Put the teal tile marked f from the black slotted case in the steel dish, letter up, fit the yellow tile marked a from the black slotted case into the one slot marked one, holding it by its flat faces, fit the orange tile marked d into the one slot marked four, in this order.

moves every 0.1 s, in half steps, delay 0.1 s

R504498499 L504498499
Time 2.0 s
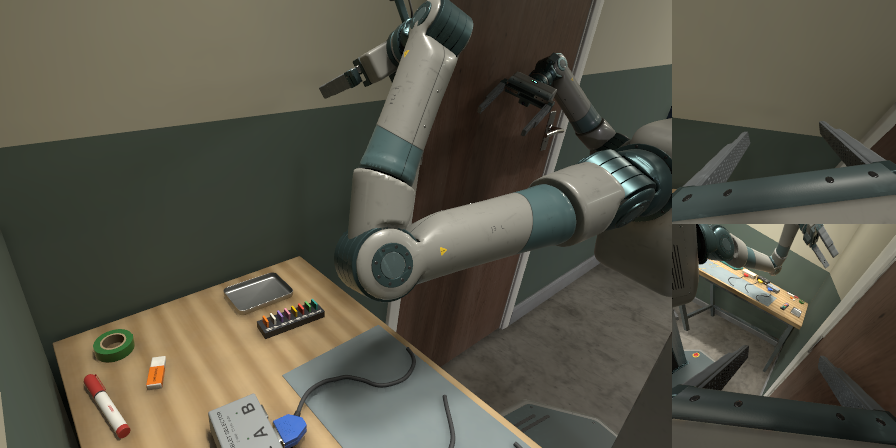C527 R619567552434548442426472562128e723593577 L509530474458537583574462555128e518576378

L503496497500498500500
L502496491498496499500
L500494479495486495500
L497490461489472489500
L495490445485460483500
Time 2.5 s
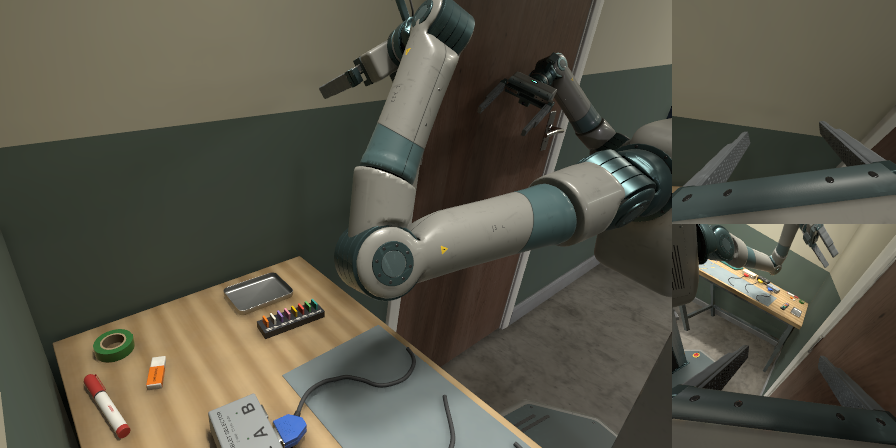C527 R619567552434548442426472562128e723593577 L508530473456539581573462557128e518574377

L493494431481450478460
L492504426479446477460
L489518422476442475460
L489538422476442475460
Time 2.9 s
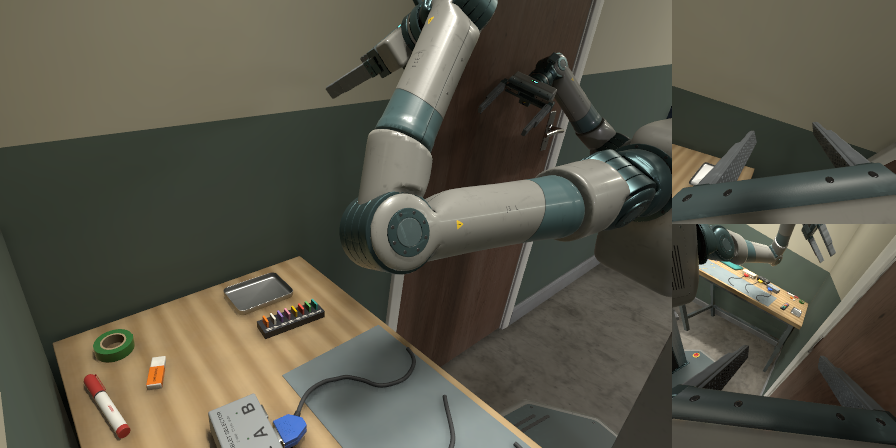C527 R619567552434548442426472562128e724593577 L507529464443550565553462576089e520559371

L490556420476442475460
L493562431479450479484e510462491
L496558447483462484500e514470484
L497548461487472489500e516476475
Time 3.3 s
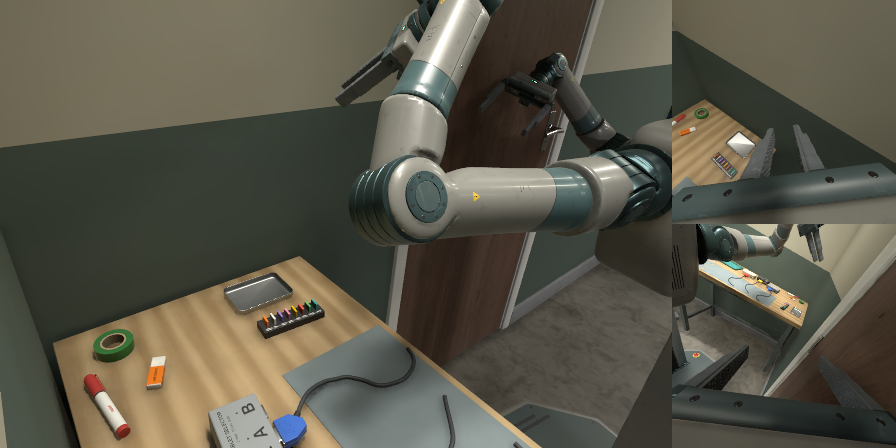C527 R619567552434548442426472562128e723593577 L504538451435566536519468593034e522548368

L498544469490478493500e516482475
L498540471492480492500e515482479
L499542473493480491500e513488480
L498552469491478490500e516484477
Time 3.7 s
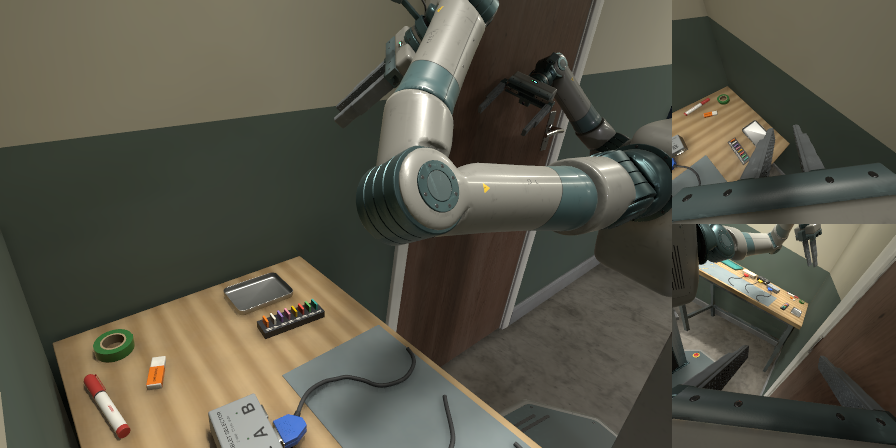C527 R619567552434548442426472562128e723593577 L503545447434571525507472596034e524547366

L497574461489474489500e524482466
L495598454486468487500e538464452
L494628443485460483500e556434441
L492664434482452480500e566398448
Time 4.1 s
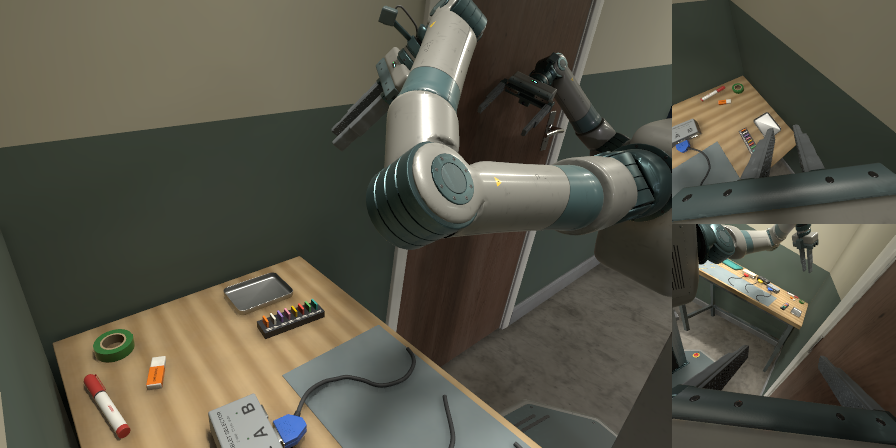C527 R619567552434548442426472562128e723593577 L502555442436575512492478597034e527544361

L492696426479448477500e545412477
L491720424479446477500
L493716431481452478500
L496688447487462483500
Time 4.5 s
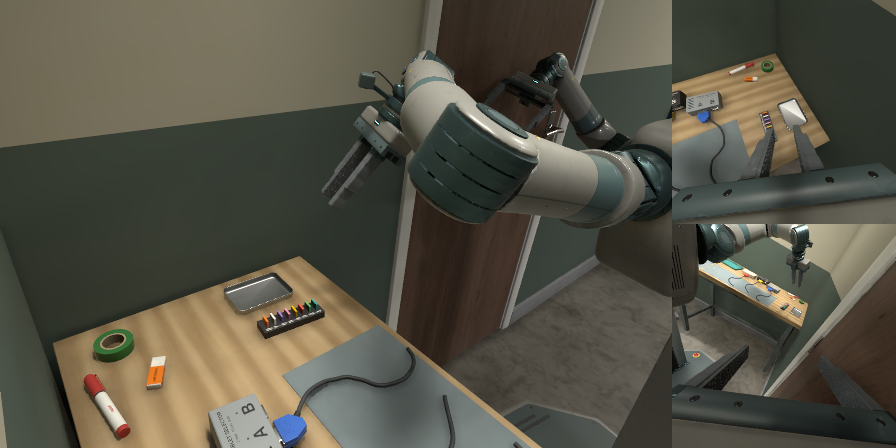C527 R619567552434548442426472562128e723593577 L500588430446583484461492592034e534532356

L498642463491476490500
L503590481
L506546490498496499500
L505518496
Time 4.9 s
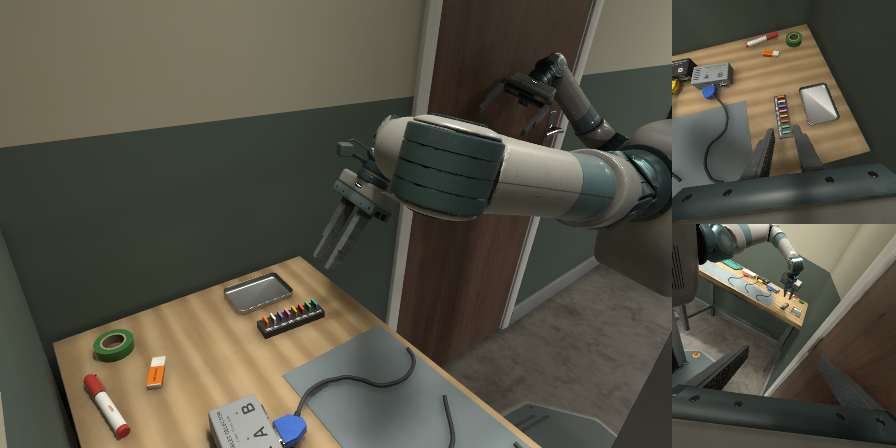C527 R619567552434548442426472562128e723593577 L499610424454585473448499586034e531535359

hold
hold
hold
hold
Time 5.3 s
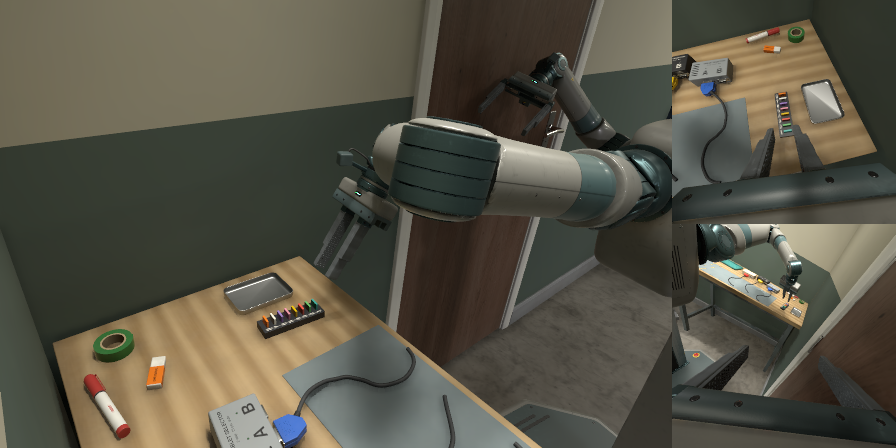C527 R619567552434548442426472562128e723593577 L499613424455585472448500585034e530535360

hold
hold
hold
L504494499
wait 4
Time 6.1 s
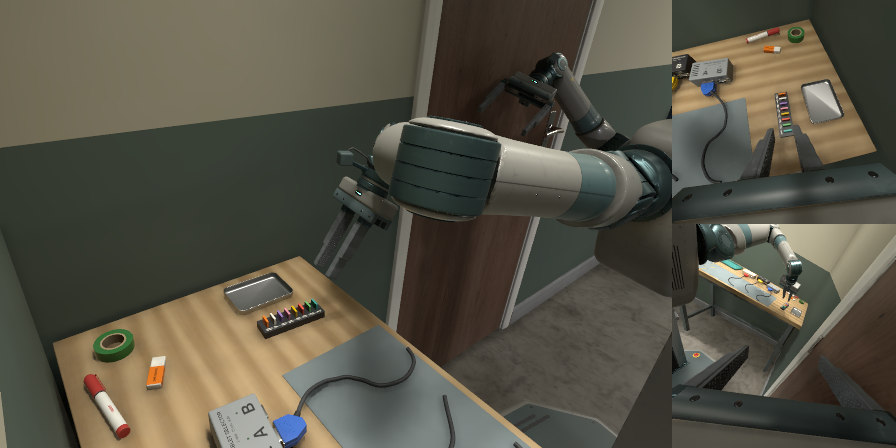C527 R619567552434548442426472562128e723593577 L499612424455585472448500585034e530535360

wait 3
L502508499
L498520499
L494542500500498500500
L489558499
L487564499
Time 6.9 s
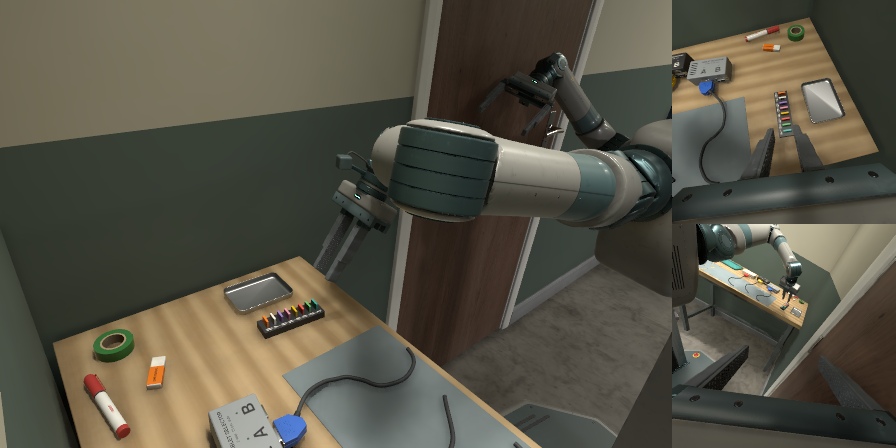C527 R619567552434548442426472562128e723593577 L499616424455585472448500585034e529537361

L489556499
L496546499
L499536498
L502534499
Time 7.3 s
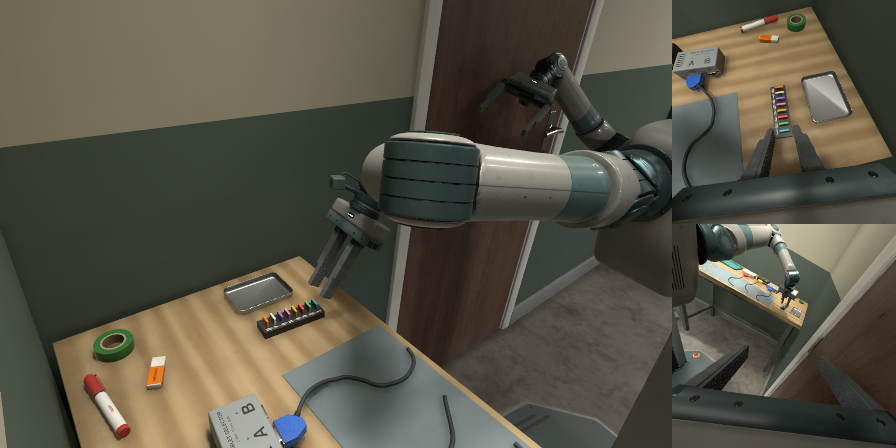C527 R619567552434548442426472562128e723593577 L497625424455585472447500585034e527540363

L502534499
L502530499
L502522499
hold
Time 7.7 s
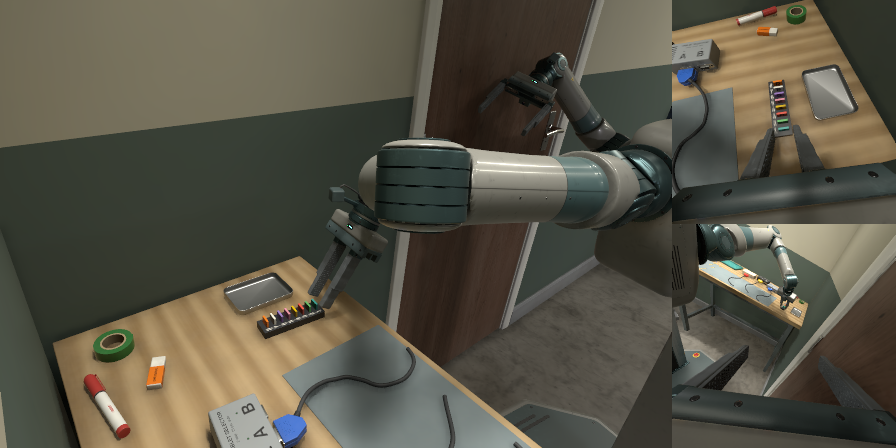C527 R619567552434548442426472562128e723593577 L497631424455585472447500585034e526543364

hold
hold
hold
L502498499500498500481
hold
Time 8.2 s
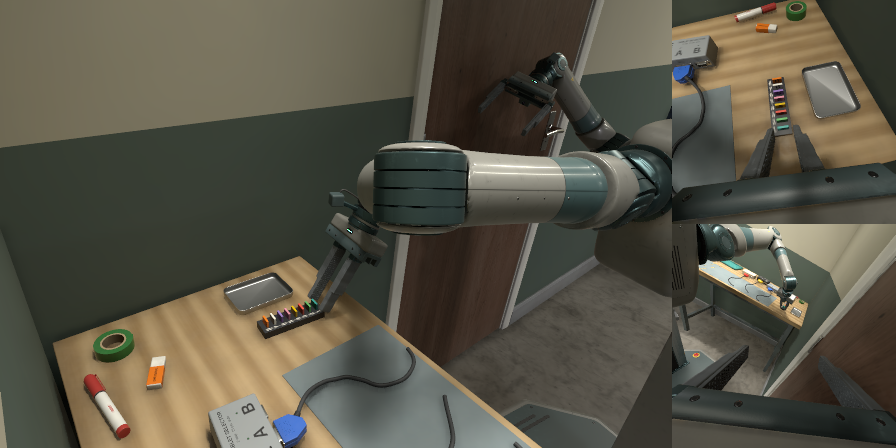C527 R619567552434548442426472562128e723593577 L497632424455585472447500585034e526543364

hold
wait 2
L502498499501500502494
hold
hold
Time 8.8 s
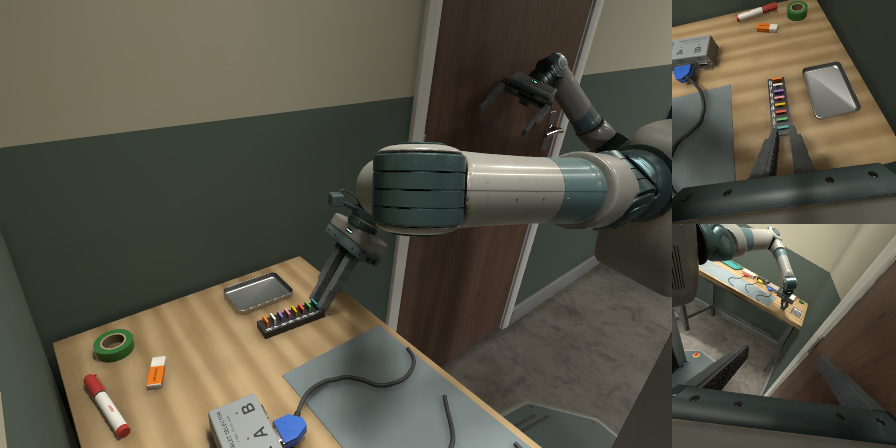C527 R619567552434548442426472562128e723593577 L496632424455585472447500584019e525543364

hold
L503488497
L503476497
L504456499
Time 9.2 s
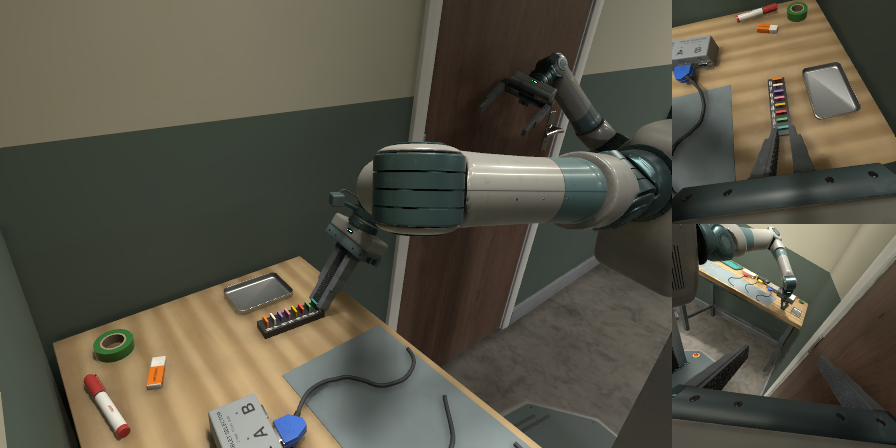C527 R619567552434548442426472562128e723593577 L496632424455584472447500585019e525543364

L502442499e509486489
L495440504510492499500e517480479
L487450504522482498500
L470468511546462495500
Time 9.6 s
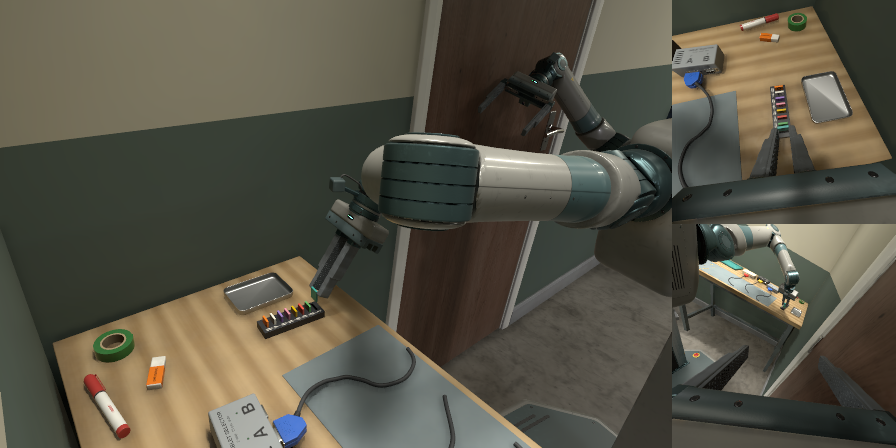C527 R619567552434548442426472562128e723593577 L496623424456586474444496583019e528539361

L456484514569444495500
L446494521588430494500
L440496523598424493500
L436498524602422494500
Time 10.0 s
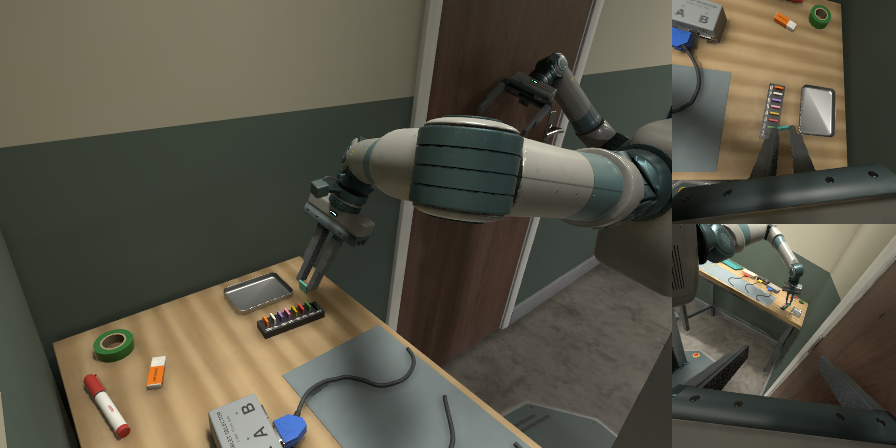C527 R619567552434548442426472562128e723593577 L489622427464593493423474558019e534534355

L434496523602420494500
L434498523602420494500e552528435
L434498523602420494500e546540441
L439498521596424494500e535558449
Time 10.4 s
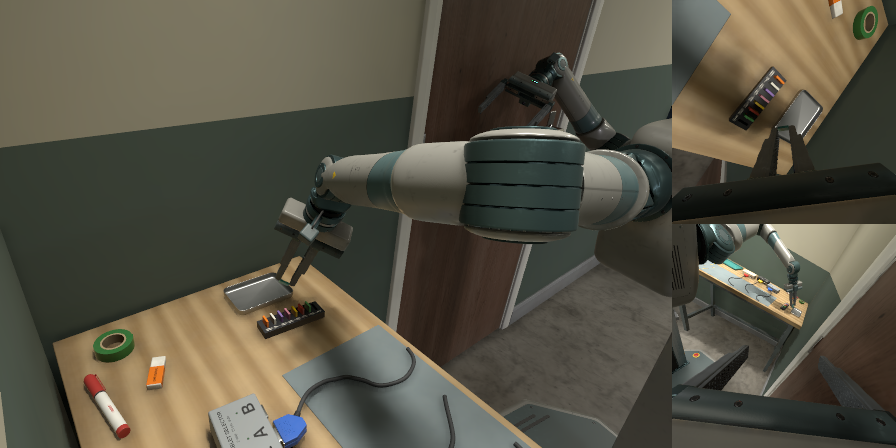C527 R619567552434548442426472562128e723593577 L479622431463588528408461501019e544533344

L443498520590428495500
R502498499 L451502518582436496500
L459508518572444496500e513588471
L465512516563452497500e510596476
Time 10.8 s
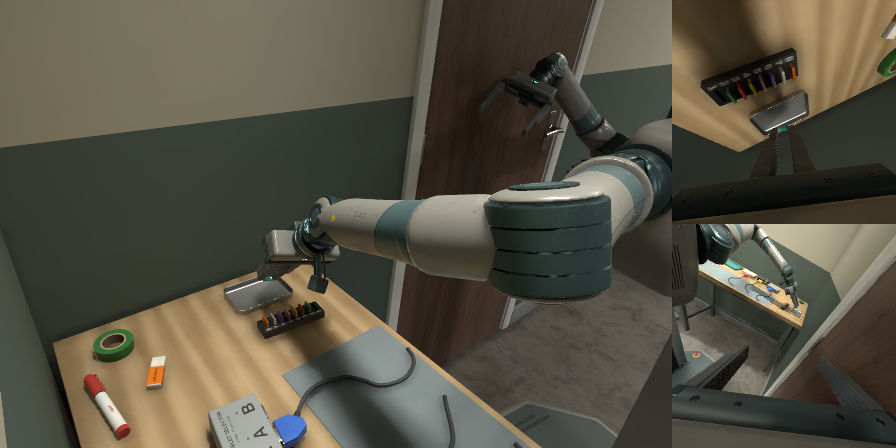C527 R619567552434548442426472562128e723593577 L469622434449570550417476449019e549543336

L471514516555458495500e506596484
L477518513543468496500e503594489
Re500498500 L484518509531478498500e503578495
hold
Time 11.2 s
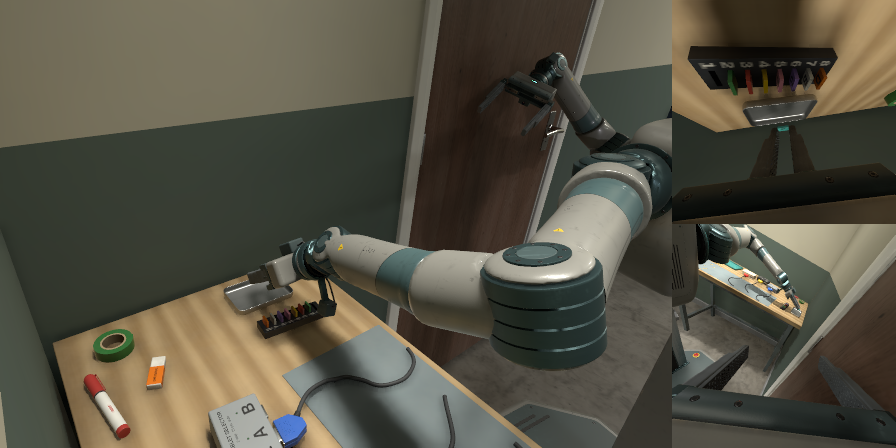C527 R619567552434548442426472562128e723593577 L464626437438555556431497427019e551561332

L498504501508494500500
hold
L504498499
hold
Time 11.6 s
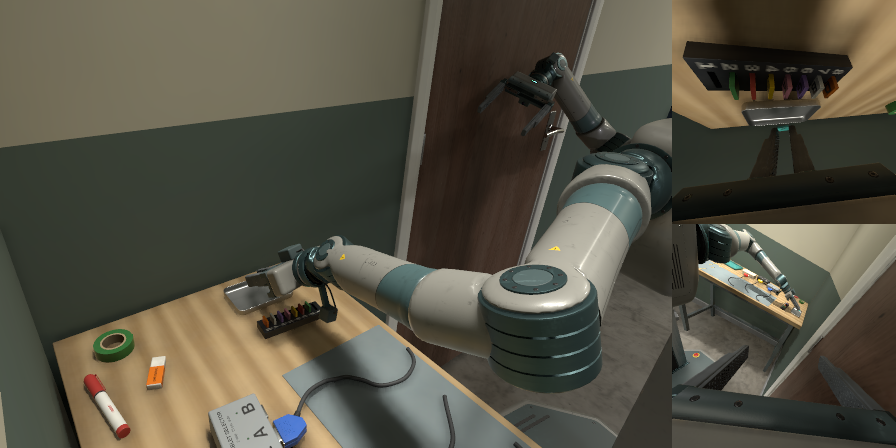C527 R619567552434548442426472562128e724593577 L463627437437553557433500426019e552564332

hold
L502500499
L502504499
L502510499
L502516499
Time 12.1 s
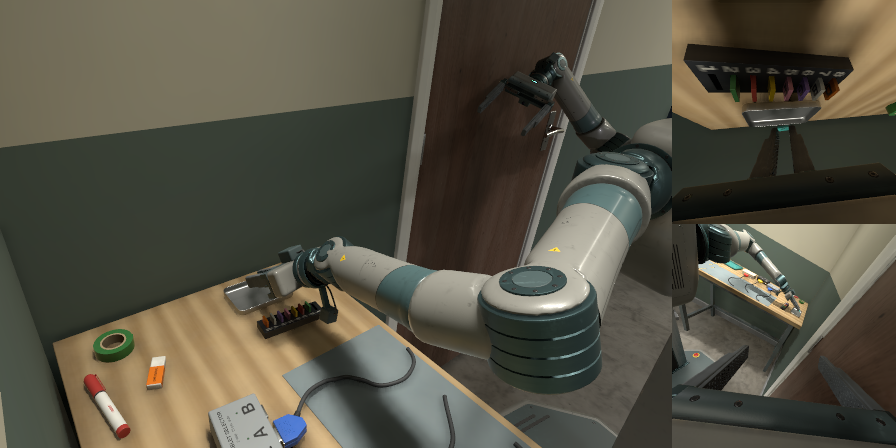C527 R619567552434548442426472562128e724593577 L463628437437553557433500426019e552565332

L502522499
L502524499
L502522499
L504516499
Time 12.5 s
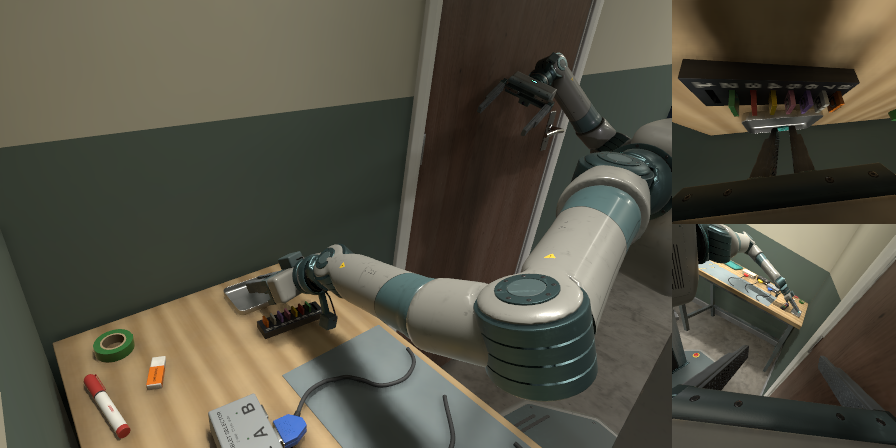C527 R619567552434548442426472562128e724593577 L463631437437553557433500426019e551567332

L504508499
L504502499500500500513
hold
hold
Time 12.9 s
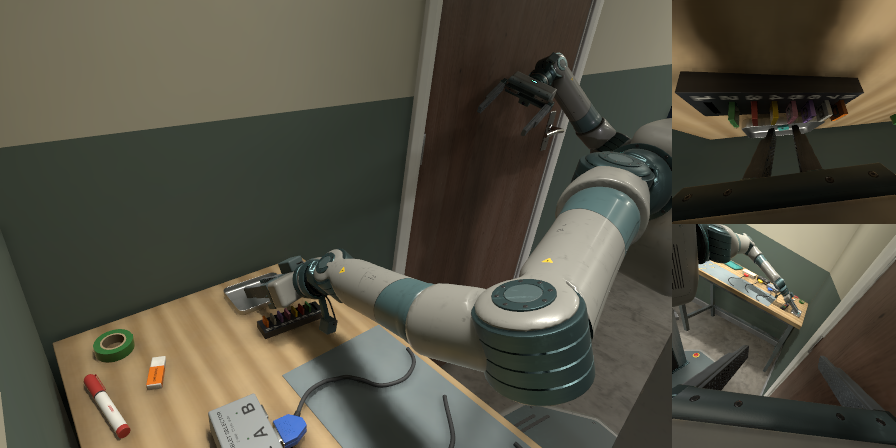C527 R619567552434548442426472562128e724593577 L463633437437553557433500426032e551569332

hold
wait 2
L502486499
L502472499
L507450494496500499500
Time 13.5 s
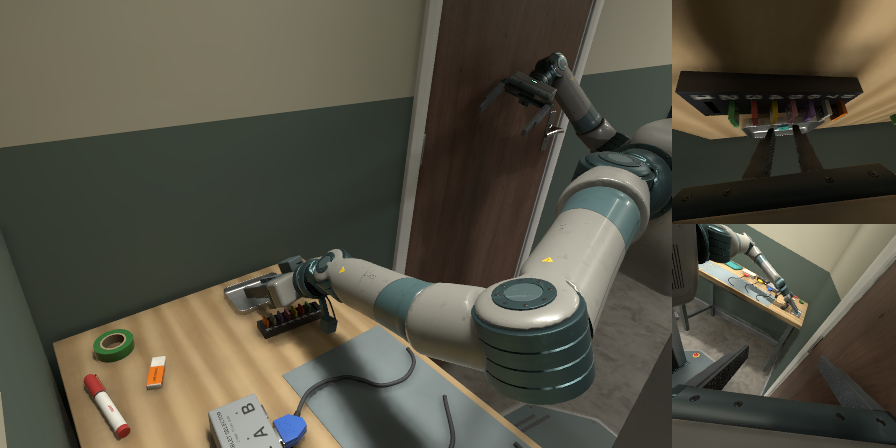C527 R619567552434548442426472562128e724593577 L463632437437553557433500426032e551568332

L513436488488502495500
L526442476473506491500e496396507
L542460465458508485500e498394509
L556478455445512480476e496404516
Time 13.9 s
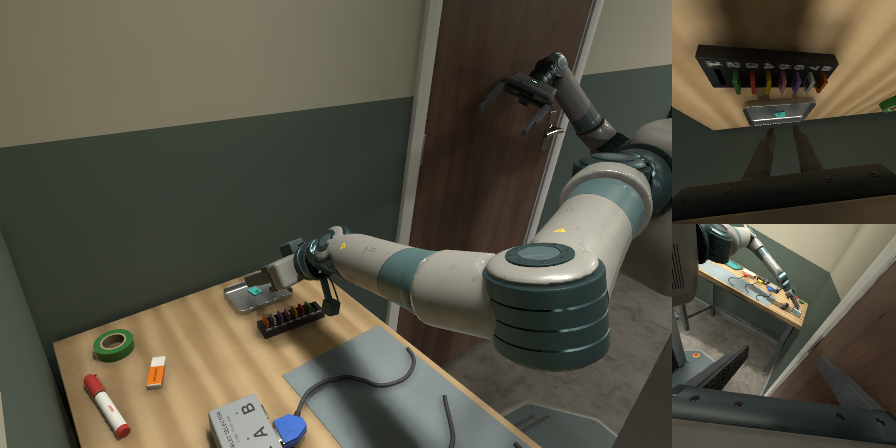C527 R619567552434548442426472562128e724593577 L466623433440562551432494427032e552553332

L572490438428516472500e490410524
L588494428414520466500e477418536
L588502428416520466500e468434542
L576508439427516471500
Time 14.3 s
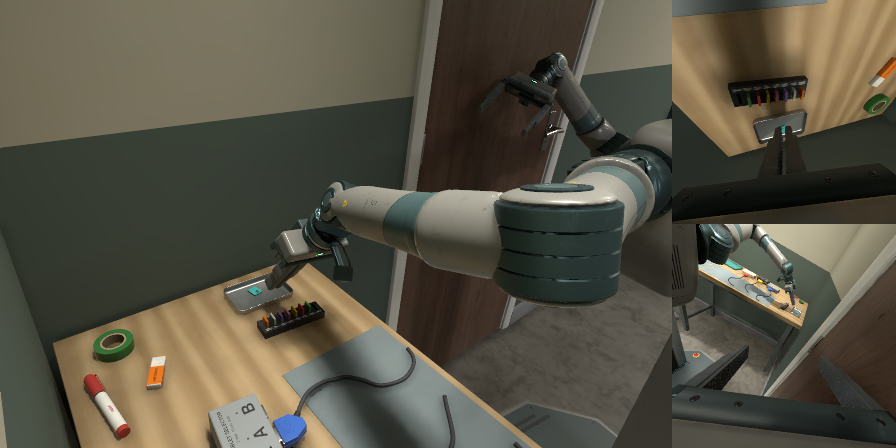C527 R619567552434548442426472562128e724593577 L477622423455586525424477440006e550540337

L550516457453510480500
L526518476474506489500
hold
L505506495
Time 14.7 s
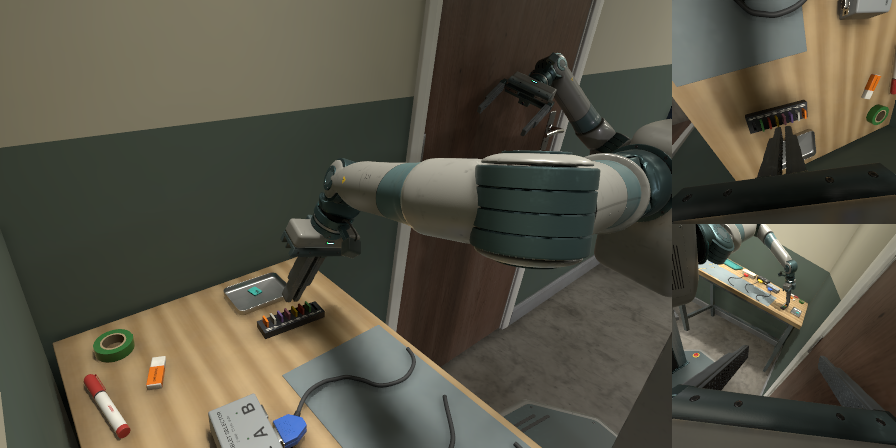C527 R619567552434548442426472562128e723593577 L483625418463593508419472449006e546537341

hold
hold
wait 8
L504502499
L504506501
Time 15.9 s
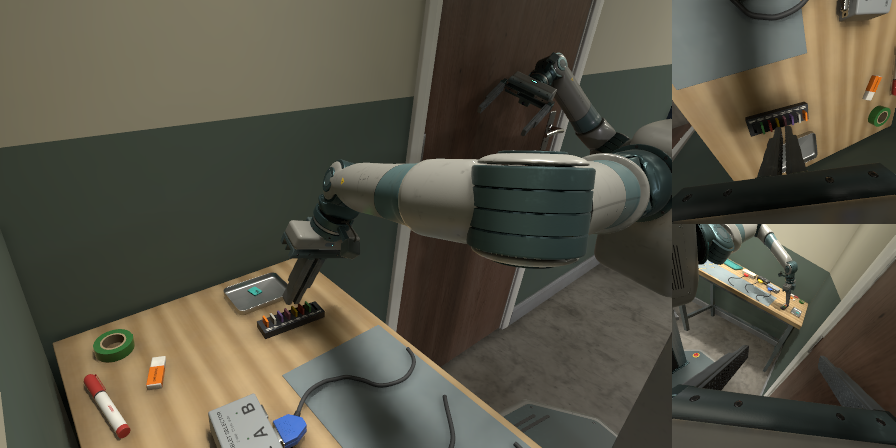C527 R619567552434548442426472562128e723593577 L483626418464593508419472449006e546537341

L504510501
L504510501
L504510499
L504506501
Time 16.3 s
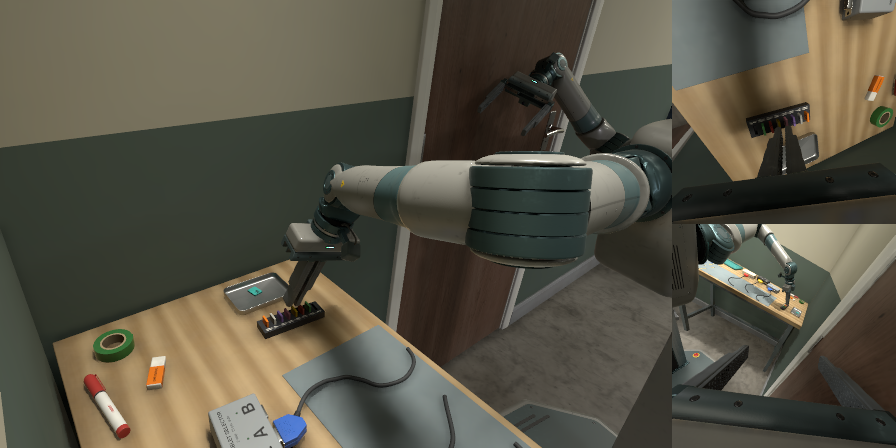C527 R619567552434548442426472562128e723593577 L484627418464593508419472449006e545537341

L507504502
L509502504
hold
L507500502
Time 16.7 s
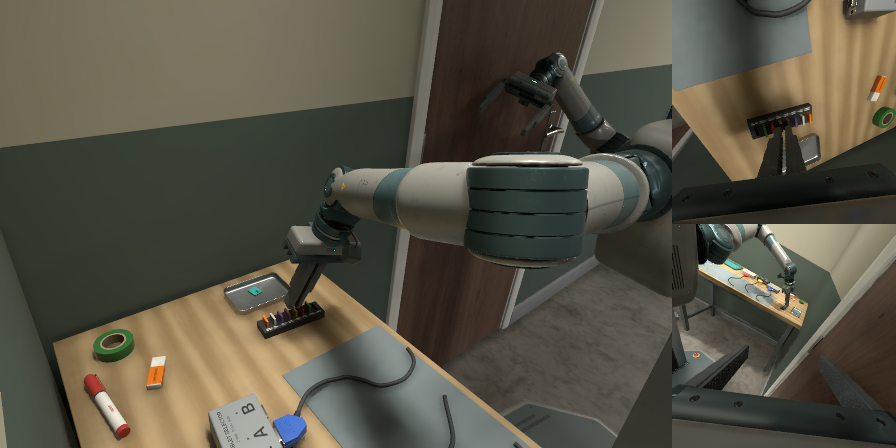C527 R619567552434548442426472562128e723593577 L484628418464593508419472449006e545538341

L504502499
L502506499
L501506498
L499506498
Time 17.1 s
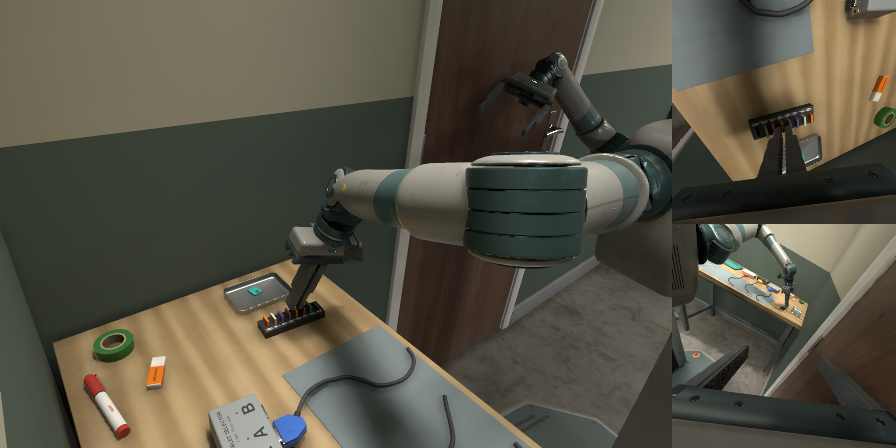C527 R619567552434548442426472562128e723593577 L485629419464593508419472449006e545538341

hold
hold
hold
L502498499500498500497
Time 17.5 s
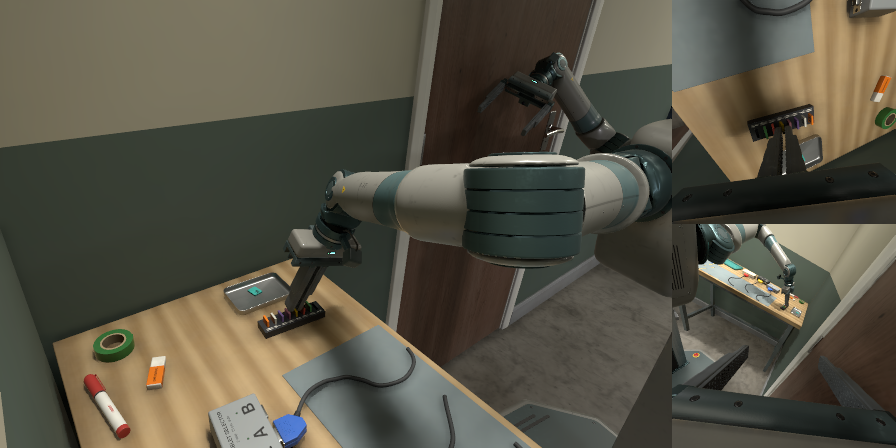C527 R619567552434548442426472562128e723593577 L484630419463593508419472449006e545538342

hold
hold
L502500499500500500500
hold
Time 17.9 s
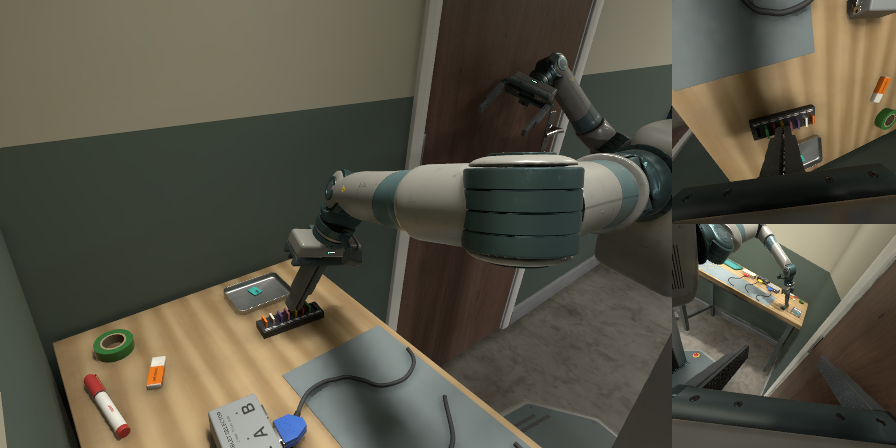C527 R619567552434548442426472562128e723593577 L484630419464593507419472449003e545538342

hold
L504500499500500500505
hold
hold
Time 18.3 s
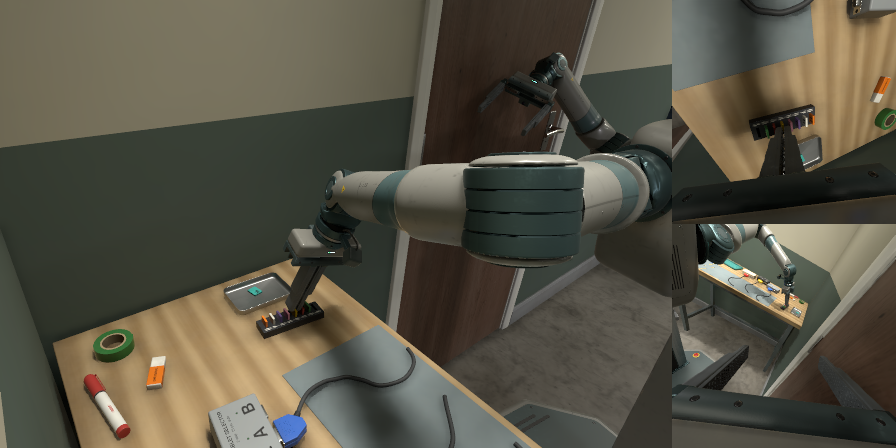C527 R619567552434548442426472562128e723593577 L484630419464593507419472449003e545538342

L502500499501500498500
L502498499503500495500
L502498499504500493500
L502498499506500490500
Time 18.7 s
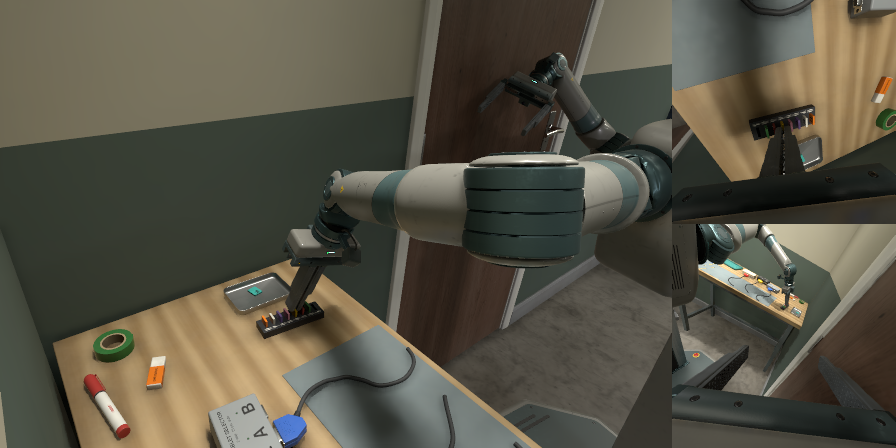C527 R619567552434548442426472562128e723593577 L484630419465593508418474448003e545538342

L502496499507500490500
L502494499509500487500
L502492499509500487500
L502490499511500487500
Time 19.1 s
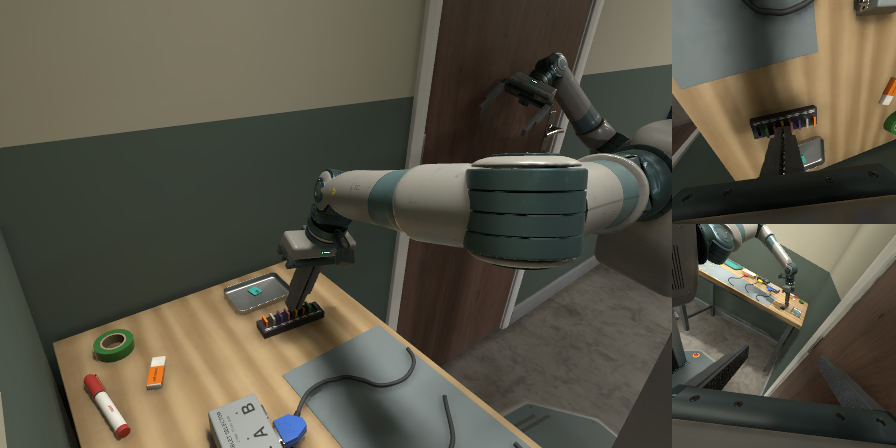C527 R619567552434548442426472562128e723593577 L484630419472595512417483447003e545538341

L502486499509500487500
L502482499509500489500
L502476499506500492500
L502472499
